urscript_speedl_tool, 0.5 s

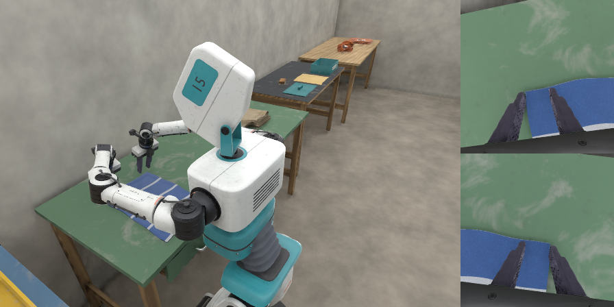R -470 826 1215, -28 94 20, 58 0 82, 44. L -600 827 1033, -28 94 20, 58 0 82, 44. Base. Camera 1681, -1 52 85, 100 2 0

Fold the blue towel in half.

speedl(in_tool([-0.009, 0.000, 0.056, -0.01, 0.01, 0.00]), a=5) # right
rq_move(167) # right
speedl(in_tool([-0.009, 0.002, 0.054, -0.01, 0.00, 0.01]), a=5) # left
rq_move(166) # left
set_base([0.000, 0.000, 0.000])
